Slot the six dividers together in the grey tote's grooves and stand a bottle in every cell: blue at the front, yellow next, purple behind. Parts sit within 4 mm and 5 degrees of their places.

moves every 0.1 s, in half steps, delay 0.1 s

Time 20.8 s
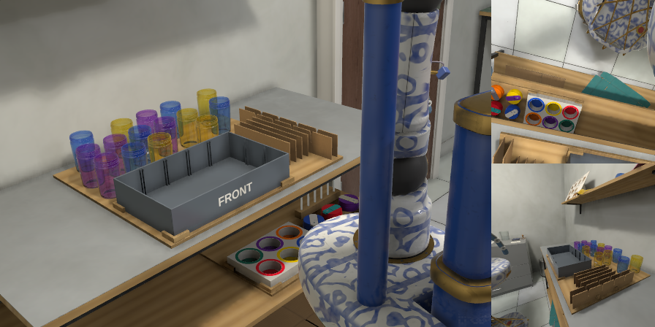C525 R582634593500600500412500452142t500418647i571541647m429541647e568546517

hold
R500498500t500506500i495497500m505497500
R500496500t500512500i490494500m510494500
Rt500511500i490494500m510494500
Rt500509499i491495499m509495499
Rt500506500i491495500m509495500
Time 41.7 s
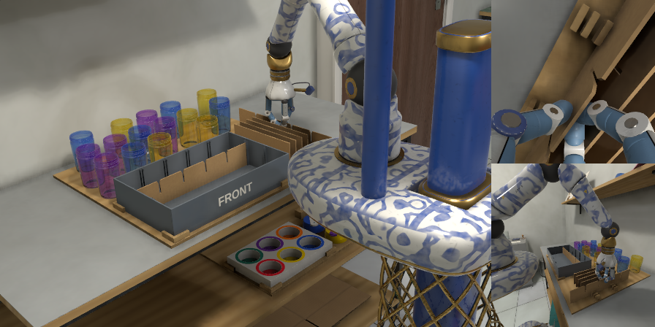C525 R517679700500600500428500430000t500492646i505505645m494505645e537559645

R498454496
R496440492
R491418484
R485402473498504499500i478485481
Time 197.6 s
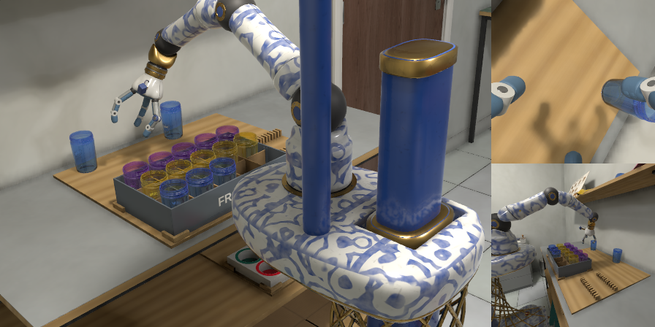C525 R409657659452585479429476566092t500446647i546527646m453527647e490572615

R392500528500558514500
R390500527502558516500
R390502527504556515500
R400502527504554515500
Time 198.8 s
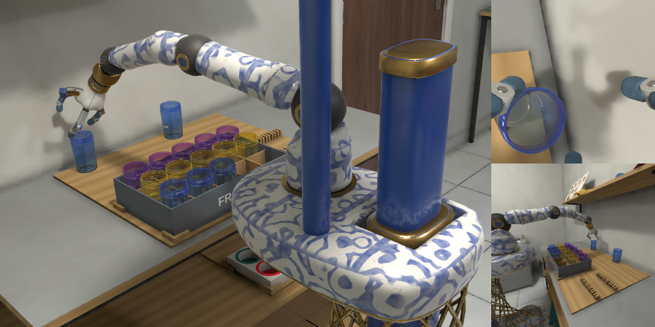C525 R367657671438575524496467594092t500446647i546527646m453527647e466593604

R501522498
R501530498499502502500
R503534499t500503500i497498500m502498500
R502530501t500509500i492495500m507496500
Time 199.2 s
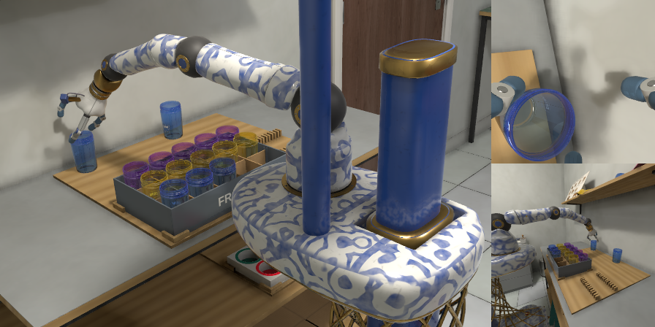C525 R367662671438575524497467594092t500446647i546527646m453527647e466594604

R500524500t500512500i489493500m510494500
R500514500t500512500i489494500m510494500
Rt500501500i498499500m502499500
R500500500t500502499i497498499m504496499
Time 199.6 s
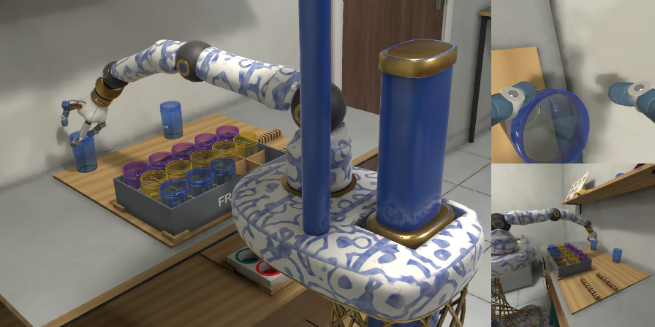C525 R368666671438575524497467594071t500457647i536521646m461524647e466597604

Rt500505498i494496498m509493498
R501498498t500508498i492495498m510492498
R505488496502498501500t500511499i491495499m512491498
R516472494t500511499i493496499m511490498
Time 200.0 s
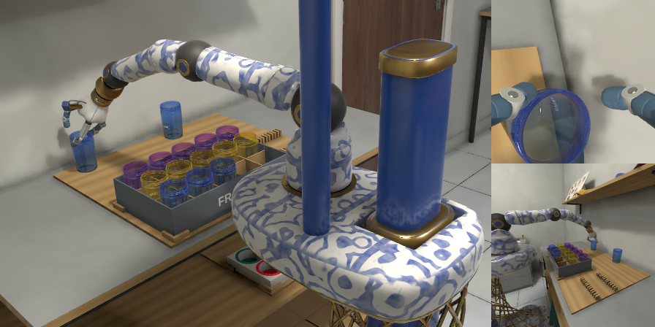C525 R368666670438574524497467594065t500457646i530517645m463524646e466597604

R544460484500494500500t500511499
R572452471498488499500t500511498i497498499m510487497
R593446462498484499500
R601442457498484499500
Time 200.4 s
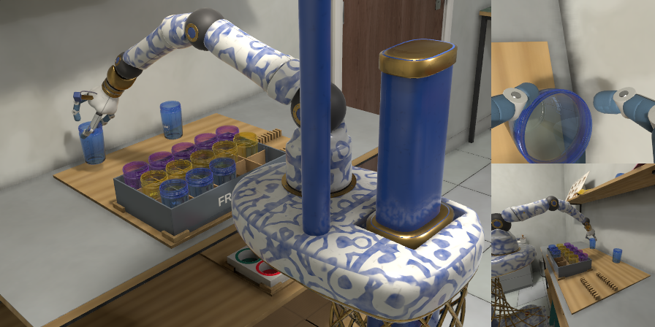C525 R379657666436574521492466594059t500458646i524514644m464525646e473579605

R602440455498482499500
R604440457498482499500
R604440459498482499500m510485497
R603442458498482499500
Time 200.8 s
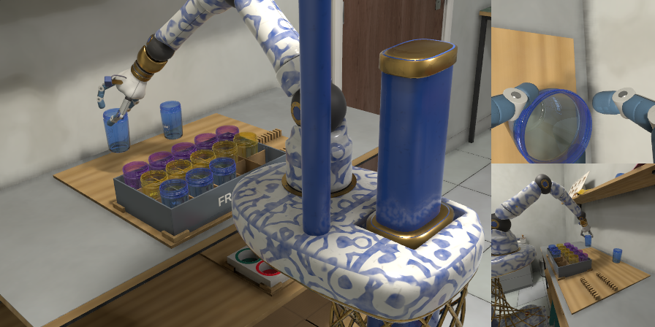C525 R400645657434574513481466592059t500458646i524514643m464525646e494557607

R604442457498482499500
R606446458498482499500e578440456
R609464456498482499500e571450456
R612484455497482498500e570462460
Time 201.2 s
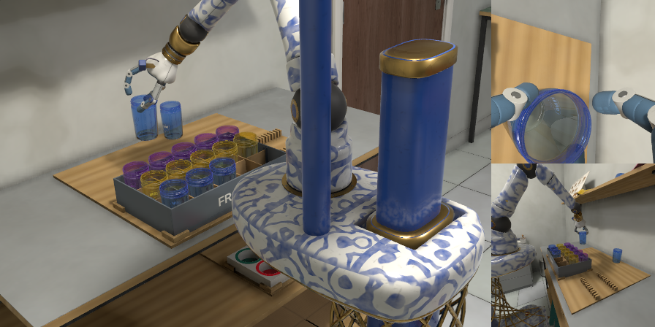C525 R423633647433574505469466589059t500458646i524513643m463524646e514542600

R615496454497482498500
R616502453498482499500
R617504451498482499500
R616504453498482499500m509485497
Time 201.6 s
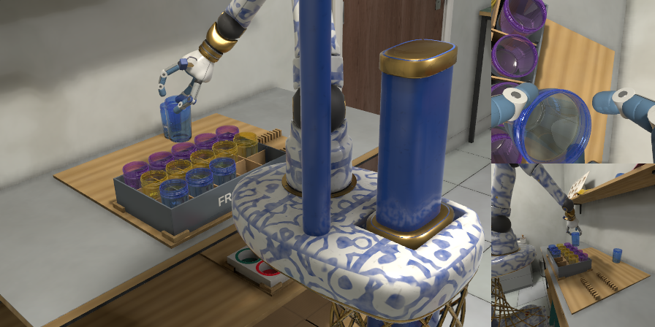C525 R447632637433574497458466584059t500458646i524513643m463524646e528535591

R616504453497482501500
R616504453497482501500
R609504456498484499500
R599502460498486499500
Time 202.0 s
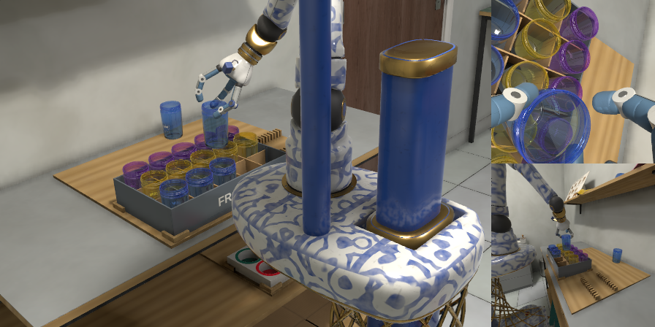C525 R472633626433574489449466579059t500458646i524513643m462523646e535530580

R573502470498488499500
R547500481498492499500
R522500493
R507500500498498499500
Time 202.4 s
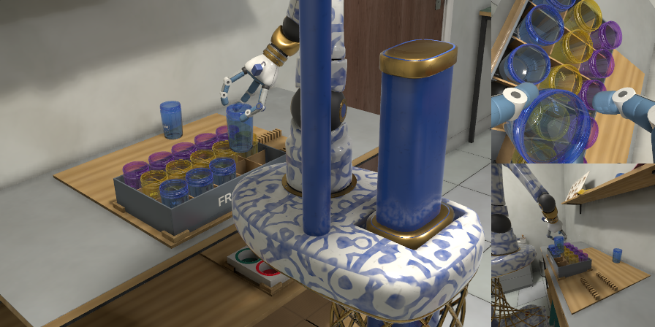C525 R485633621434574484444466575059t500458646i524513643m462523646e537529575

R502500501
hold
R500502500
R501514498499500497500
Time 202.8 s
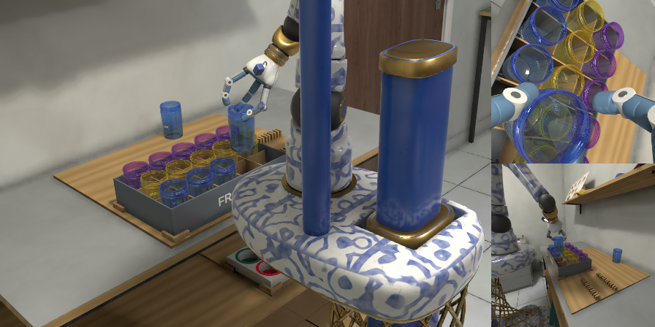C525 R486634621435574483443467575059t500458646i524513643m462523646e537529575

R502532497
R503556499
R502578501
R500590500
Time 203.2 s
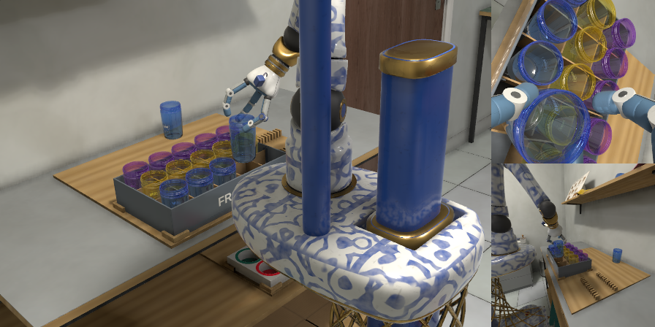C525 R486643620435574483443467575059t500458646i524513643m462523646e540531581

R500590500
R501574498
R501556498t500508498m509491498e525536548
R501538498t500503500m503496500e519526532
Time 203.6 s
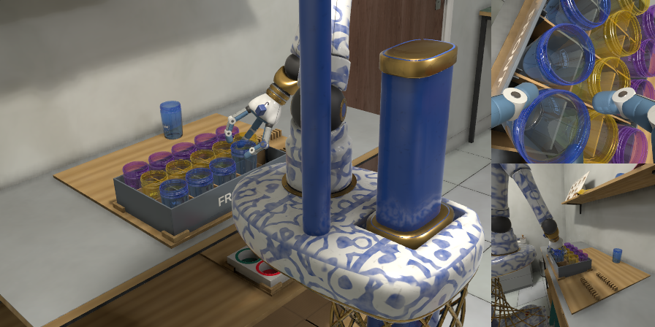C525 R486660620435574483443468575059t500458646i524513643m462523646e546540597

R500524500t500499500m499500500e511516519
Rt500499500i501501500m498500500e503506507
R500500500t500498500i502501500m498500500
Rt500498500i503502500m497500500
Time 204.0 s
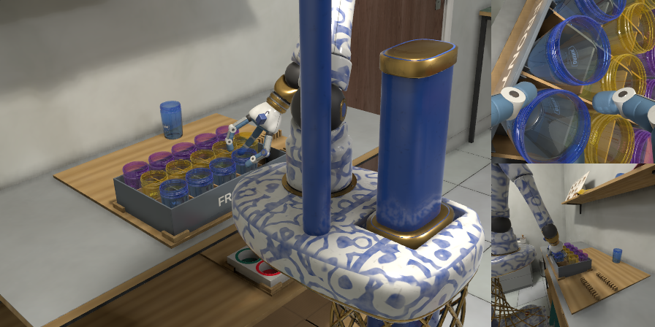C525 R486665620436575483443468575062t500457646i524514643m462525647e549545602

Rt500494500i508504501m494502500
Rt500492500i514508502m492502500
Ri514508503
Rt500499500i511506502m499500500
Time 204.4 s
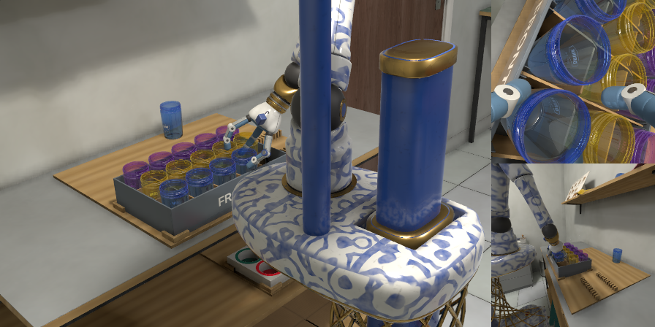C525 R486665620436575483443468575078t500450647i534519645m455526647e549545602

R500496500t500502500i506504501m502498500
R500482500m504498500
R500468500
R497454505500506500500
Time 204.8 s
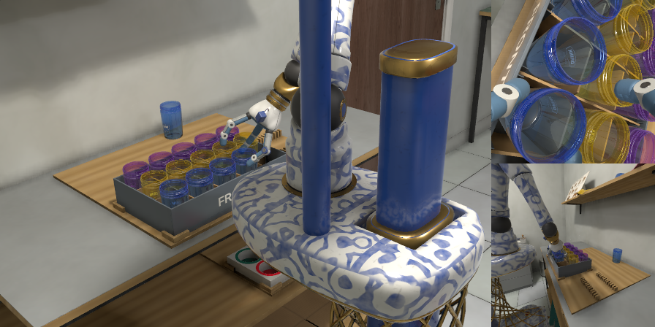C525 R486662620436575483443468575083t500450647i542524646m457525647e548543601

R493450514500512500500t500497500i503502500m498501500
R478468540500518500500t500495500i505503500m496502500
R461488568499520502500
R449498591501524503500
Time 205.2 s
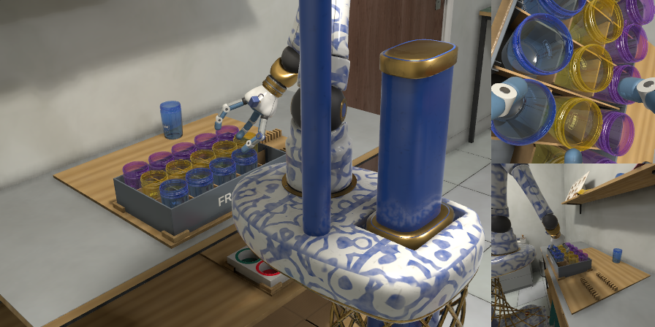C525 R483654626435575490450468581088t500447647i545526647m455526647e545538594

R442500603501528503500
R440500607501530503500
R438500610502530501500
R440500611503532502500
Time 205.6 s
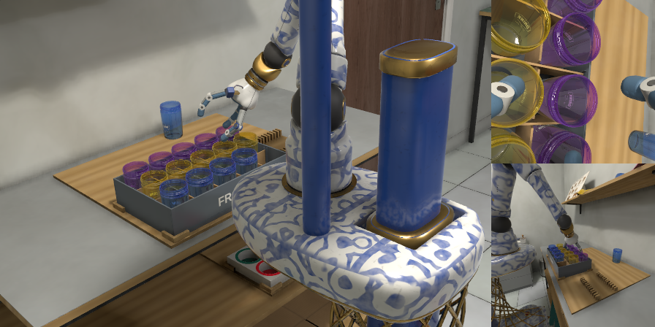C525 R470654648433574502467468589092t500446647i547527646m454527647e541543603

R439500608503532502500
R441500610502532501500
R438500610502532501500
R438502610503530502500
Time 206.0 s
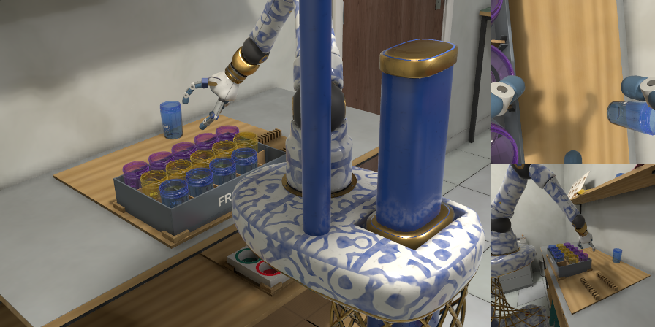C525 R457655672435574517488468594092t500446647i547527646m454527647e532550612

R438504610503530502500
R440504611504532501500
R438504610504532501500
R438504610504532501500
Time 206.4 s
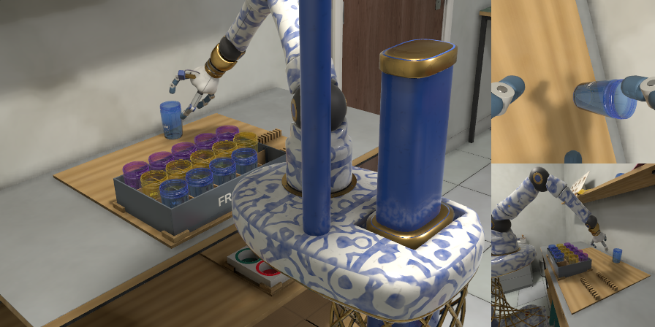C525 R444655696439573531508467594092t500446647i547527646m454527647e517560618

R441504610503532502500
R444504605503530502500
R449504594504526501500
R460502567504520501500
